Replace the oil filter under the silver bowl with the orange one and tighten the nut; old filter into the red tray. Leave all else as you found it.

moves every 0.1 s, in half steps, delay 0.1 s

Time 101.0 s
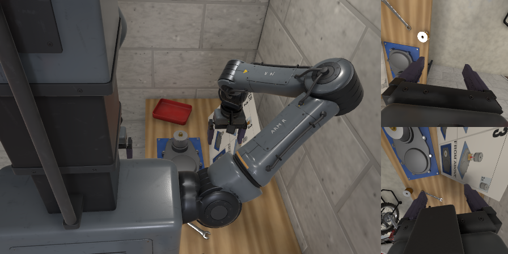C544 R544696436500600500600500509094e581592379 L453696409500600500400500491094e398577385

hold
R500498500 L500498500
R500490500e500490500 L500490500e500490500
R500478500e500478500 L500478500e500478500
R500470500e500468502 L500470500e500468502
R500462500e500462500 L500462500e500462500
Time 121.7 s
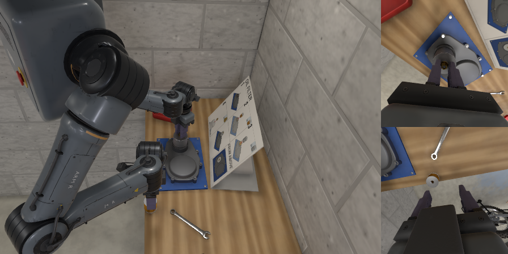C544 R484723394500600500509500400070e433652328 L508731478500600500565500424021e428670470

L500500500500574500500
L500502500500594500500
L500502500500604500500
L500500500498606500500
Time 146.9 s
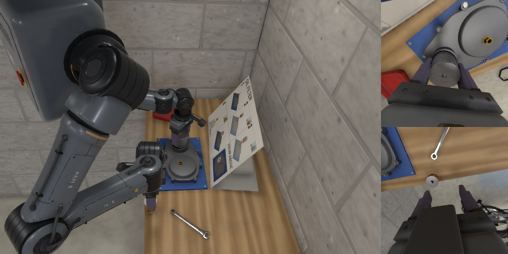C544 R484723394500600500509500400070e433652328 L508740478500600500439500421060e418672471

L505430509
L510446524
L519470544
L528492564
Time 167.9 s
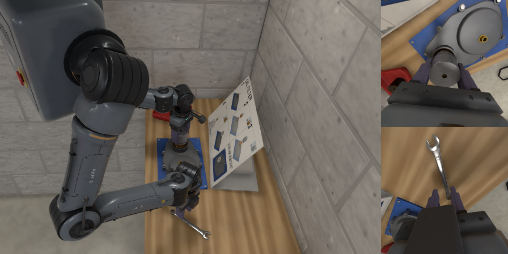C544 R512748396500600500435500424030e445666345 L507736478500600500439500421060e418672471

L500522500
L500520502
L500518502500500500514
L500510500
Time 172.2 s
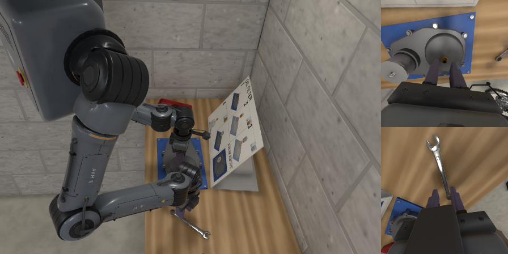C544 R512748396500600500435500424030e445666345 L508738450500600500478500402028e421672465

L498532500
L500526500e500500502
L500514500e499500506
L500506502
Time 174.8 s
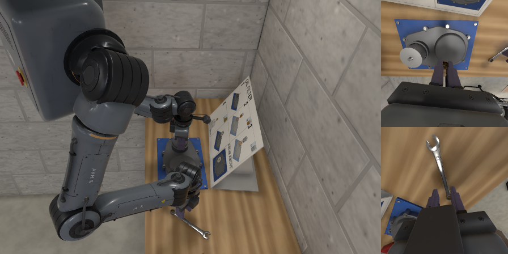C544 R512748396500600500435500424030e445666345 L508725456501600500495500400012e421672469

L497490538500466502500e515496521
L499490538502466500500e510496522
L499492538502468500500e510496522
L498494534500472500500e511496520
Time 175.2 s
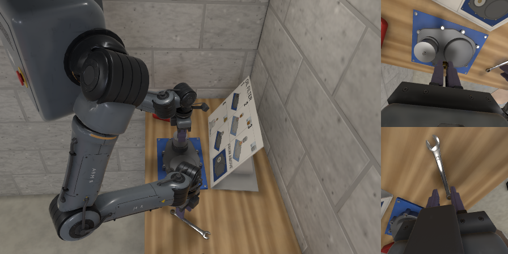C544 R512748396500600500435500424030e445666345 L508723464500600500521500402012e423671474

L499494528500476500500
L499496520500484500500
L499498518500490500500
L500498524
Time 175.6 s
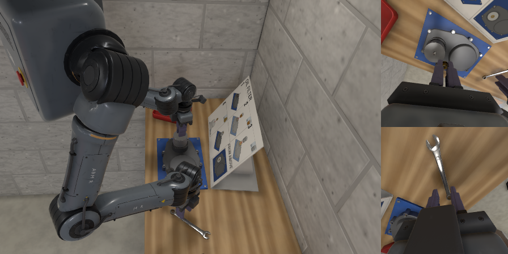C544 R512748396500600500435500424030e445666345 L507722470500600500536499407012e425671477

L498498534
L498498534
L500500526
L500500512
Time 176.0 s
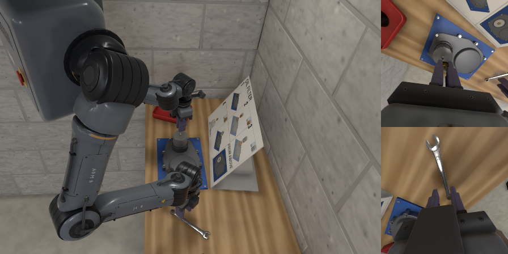C544 R512748396500600500435500424030e445666345 L507722477500600500538500407012e424671479

hold
hold
hold
L502512500
L502522500
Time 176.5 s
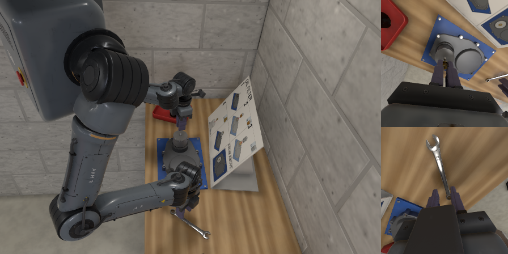C544 R512748396500600500435500424030e445666345 L507722478500600500538500407012e424671479

L500526498
L498528500
L498524498
L500516500
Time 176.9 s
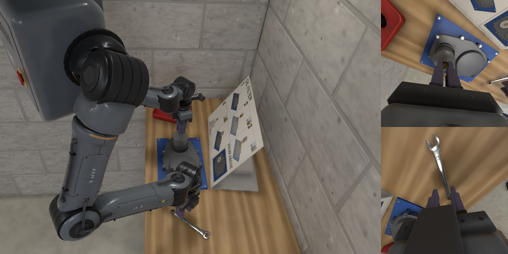C544 R512748396500600500435500424030e445666345 L507727478500600500538500407012e424671474

L502512500
L500512500
hold
L500502500
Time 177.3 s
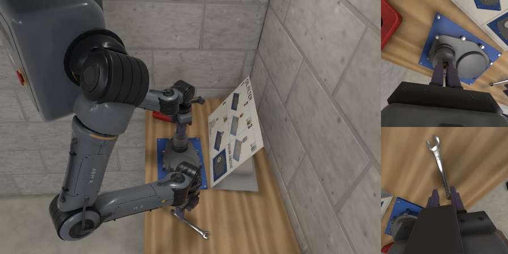C544 R512748396500600500435500424030e445666345 L507731478500600500537500407012e424671471

hold
hold
L500502500500536500500
R500500500 L500502500500574500500
L500502500500594500500
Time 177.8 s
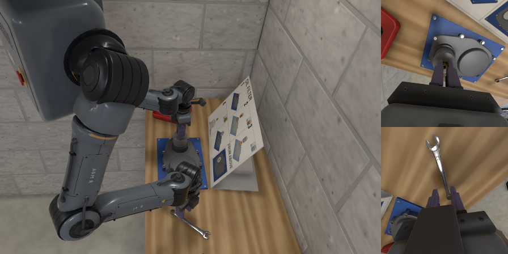C544 R512748396500600500435500424030e445666345 L507731478500600500519500402012e423671471

L500502500500604500500
L500502500500608500500
L500502500500608500500
L500502500500608498500
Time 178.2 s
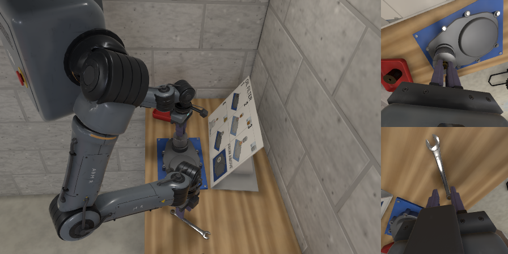C544 R512748396500600500435500424030e445666345 L507731478500600500444500417012e420672472

L500502500500608498500
L500502498500608500500
L500502498500608500500
L500502498500610500500
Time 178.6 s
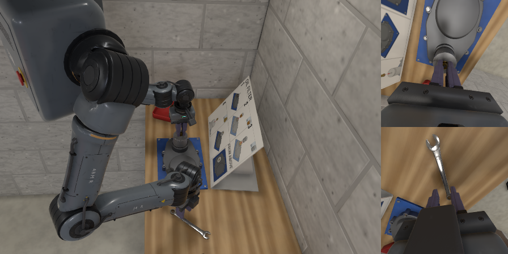C544 R512748396500600500435500424030e445666345 L507731478500600500401500486012e417673472

L500502498500610500500
L500502498500608498500
L500502498500606498500
L498502500500606500500
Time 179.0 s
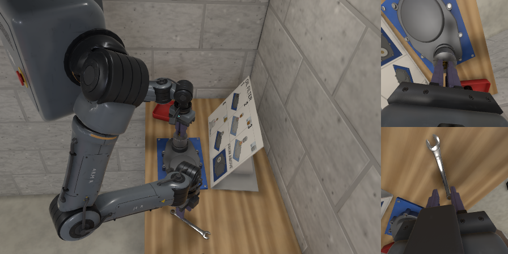C544 R512748396500600500435500424030e445666345 L508731478500600500424500565012e417673472

L498502500500608500500
L498502500500608500500
L498502500500606500500e521494508
L498502500500606500500
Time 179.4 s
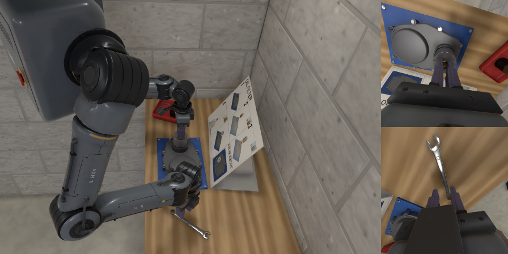C544 R512748396500600500435500424030e445666345 L508731478500600500497500600012e419672472

L498502500500608500500
L498502500500608500500
L498502500500606500500
L498502500500606500500
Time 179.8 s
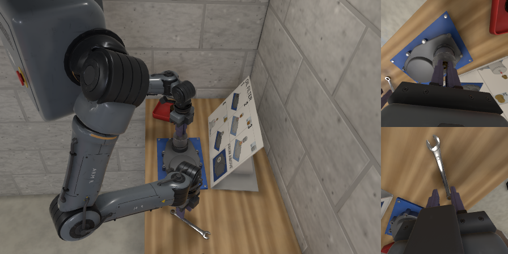C544 R512748396500600500435500424030e445666345 L508731478500600500572500569012e424671474

L498502500500608500500e512496512
L500502502500608500500e499500506
L500502502500606500500e497502504
L500502502500606498500e501502504
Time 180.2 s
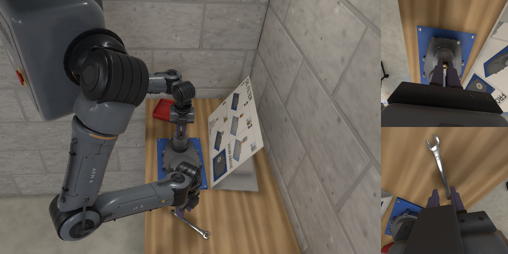C544 R512748396500600500435500424030e445666345 L507731478500600500600500493012e427669476

L500502500500606500500e501500504
L500502500500606500500e497500504
L500502500500608500500e495500503
L500502500500608500500e496502501
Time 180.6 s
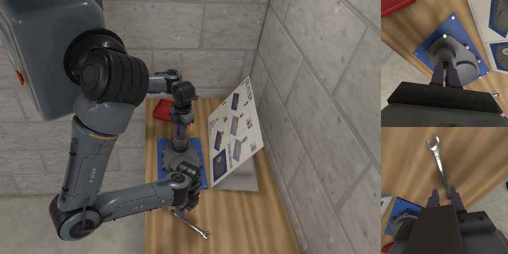C544 R512748396500600500435500424030e445666345 L507731478500600500562500422012e428669476

L500502500500608500500e501500504
L500502500500606500500e503500505
L500502500500606500500e501500504
L500502500500598500500e505498509
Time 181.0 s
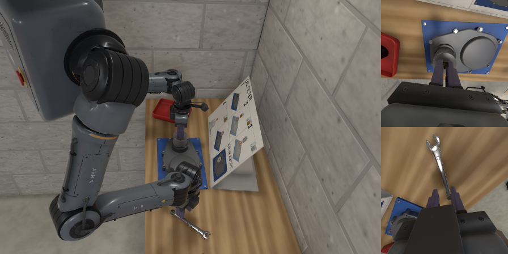C544 R512748396500600500435500424030e445666345 L507731478500600500484500401012e428669476

L500502500500582500510e508496510
L500502500500548500509
hold
hold
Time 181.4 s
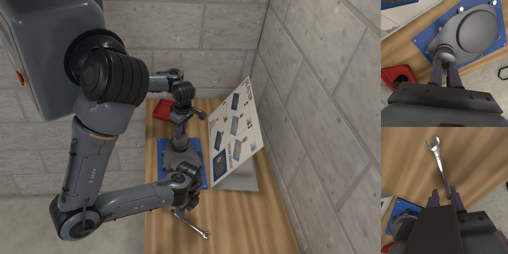C544 R512748396500600500435500424030e445666345 L507731478500600500439500421016e429669478

L502500500500500500500
hold
hold
hold
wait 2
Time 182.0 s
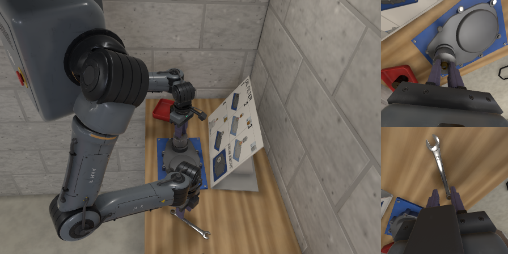C544 R512748396500600500435500424030e445666345 L507731478500600500438500421021e429669478

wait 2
L500500500500464500500
L500500500500424500500
L498500498500406500500
L500500500500398500500
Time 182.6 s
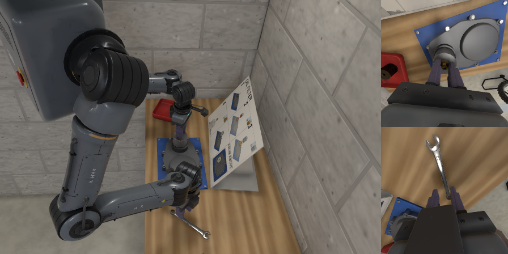C544 R512748396500600500435500424030e445666345 L507731478500600500472500404021e427670476

L500500500500394498500
L500500500500392498500
L500500500500392500500
L500500500500394500500
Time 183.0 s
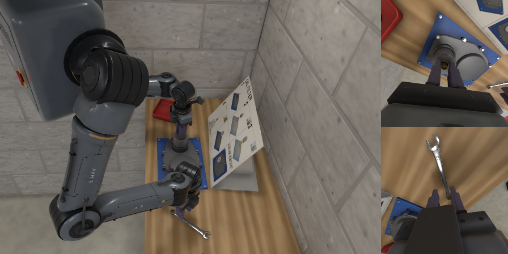C544 R512748396500600500435500424030e445666345 L507731478500600500552499415021e422671474

L500500502500394500500
L498502500500394500500
L500500500500392500500
L502500500500392500500
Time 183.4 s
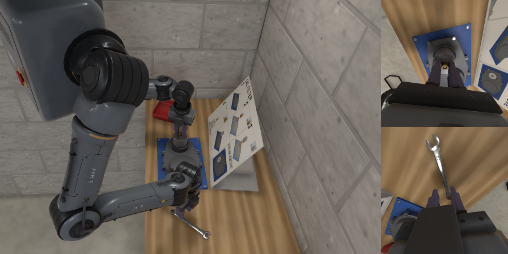C544 R512748396500600500435500424030e445666345 L507731478500600499598499481021e418672472

L500500500500394500500
L500500500500394500500
L500500500500394502500
L500500500500392502500
